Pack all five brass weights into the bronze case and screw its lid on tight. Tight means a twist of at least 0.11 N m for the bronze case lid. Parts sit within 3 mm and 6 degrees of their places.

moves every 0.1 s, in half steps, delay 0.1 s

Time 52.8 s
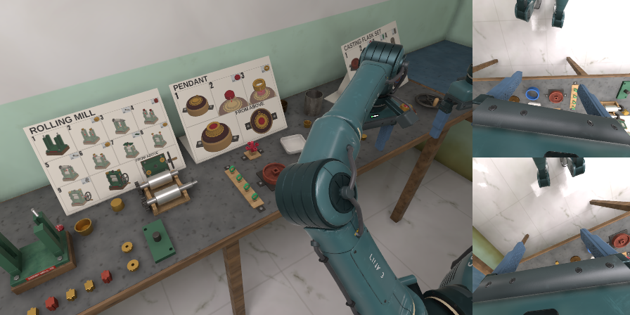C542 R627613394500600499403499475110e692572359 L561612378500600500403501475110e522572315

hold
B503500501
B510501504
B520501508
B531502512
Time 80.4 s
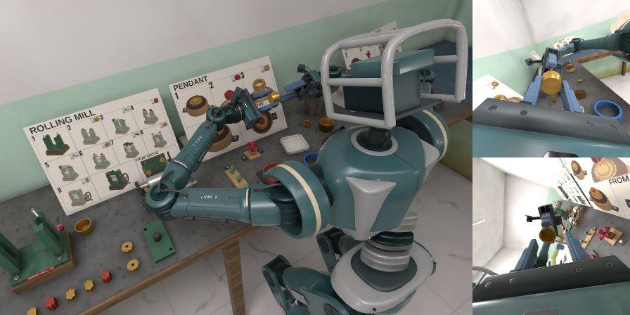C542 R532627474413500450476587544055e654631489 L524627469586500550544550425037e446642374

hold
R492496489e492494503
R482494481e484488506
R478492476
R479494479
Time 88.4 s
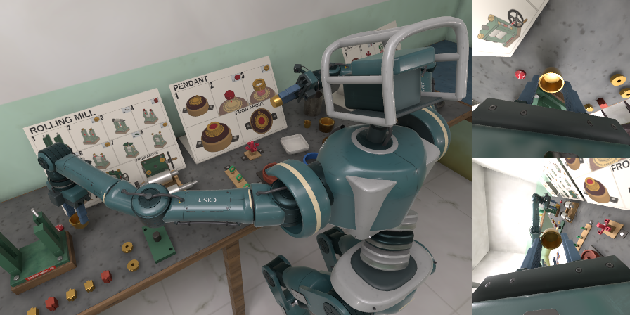C542 R528627465414520453492586550039e651617488 L373668382492599485588500452047e445628360

R531480477522508448500 L559428534499492502500
R532480478522508448500 L583464545500492500500e502502453
R532478479520508448500 L596488554501490498500e505508452
R534476478520510448500 L602500556499490497500e507500461
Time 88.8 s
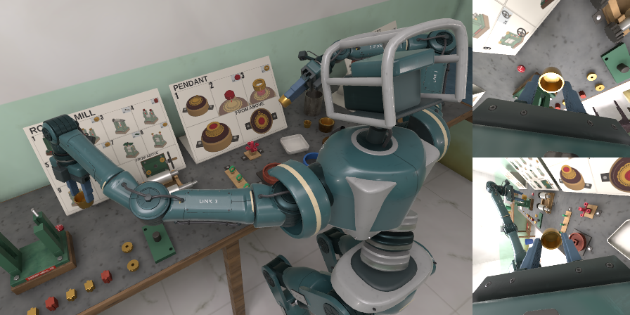C542 R536623459428560465529572563039e650588475 L387653390491598484591501458047e446625352

R535476477522508448500e467428447 L602502556499492497500e505490476
R535476477521508450500e460446464 L602504556500492496500e505486485
R535476477519506449500e452458475 L602504556502492496500e503486495
R535476477519506449500e446466479 L602502556501492498500e502488505
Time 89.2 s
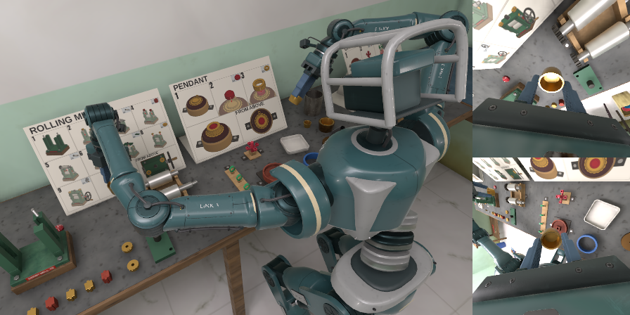C542 R542619455450584478553549569039e645578467 L404653400492598484593501463047e447623349

R536474475521506450500e440470481 L601502558501492498500e500488515
R536472475521508450500e436476486 L601502558499492497500e498488523
R532476479516506457500e441480486 L601502558499492497500e499486530
R522482486511504467500e455484483 L601502558501492498500e502476534
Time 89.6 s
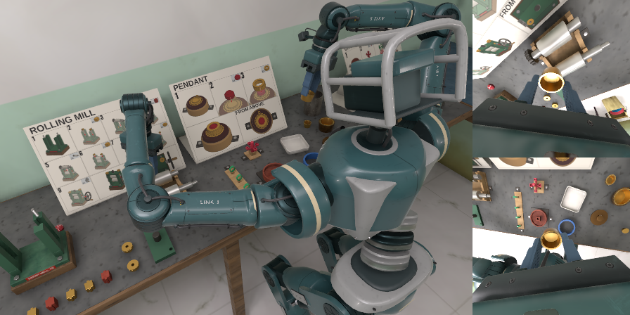C542 R550614450483598494569516571039e633571463 L425653412493598483595501468047e447621351

R513488491507502481500 L601502558501494498500e505462536
R507494494504500491500 L601500558501492498500e507462543
L599500557499492497500e506472554
L599502557499492497500e508476563
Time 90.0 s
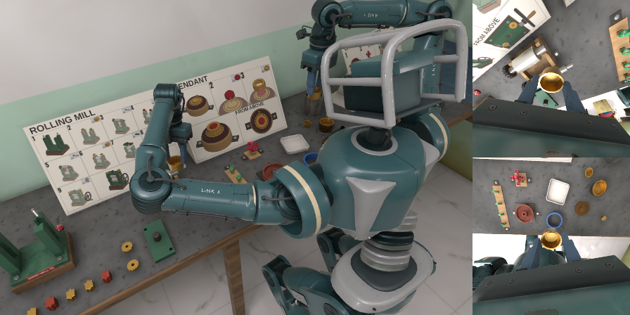C542 R553611448499600500572500570039e627568460 L445653424494598483596501473047e448614359

L601502558501492498500e512476565
L601500558501492498500e516474569
L599500557501492498500
L599500557501492498500
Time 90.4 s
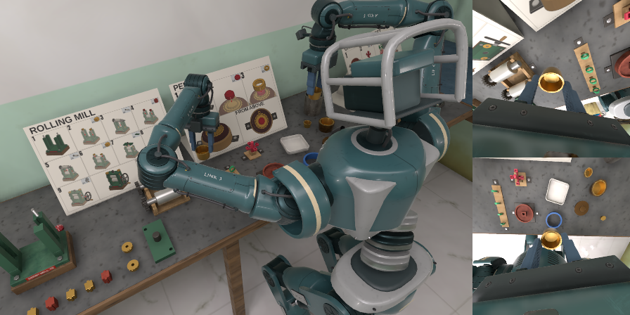C542 R553611448500600500571500570039e627568460 L468653437496598483598501479047e451608377

L599500557500492500500
L597500556500492500500
L597500556500494500500e543478578
L597500556501494498500e550480578
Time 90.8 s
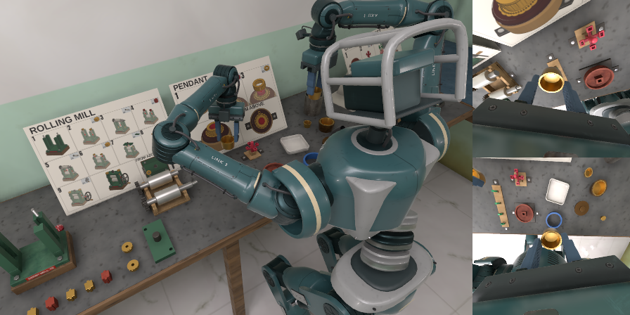C542 R553611448500600500571500570039e627568460 L486653448496598482599501484047e456605389

L597500556500492500500e555484576
L597500556500492500500e559490576
L596500558500492500500e566492572
L596498558501492498500e572494569
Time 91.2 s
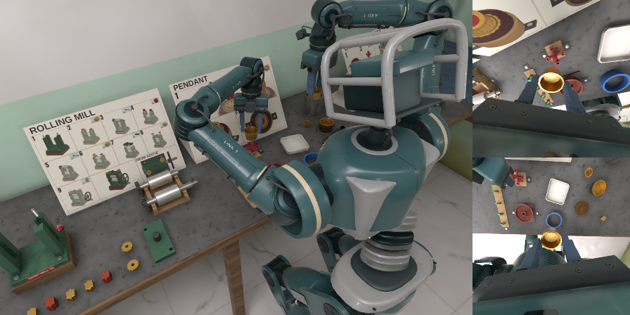C542 R553611448500600500571500570039e627568460 L509653461497598482600501490047e472601410

L596500558503492499500
L597500556502494501500
L592508554500492500500
L585522550500492500500
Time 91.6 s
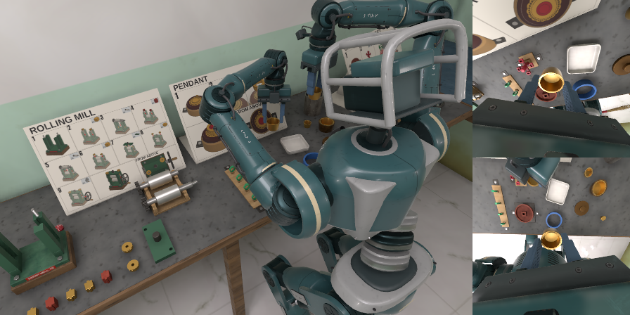C542 R553611448500600500571500570039e627568460 L527653472498598482600501495047e484601420

L564536539501492498500
L533544520
L507536508502496501500
L499518502
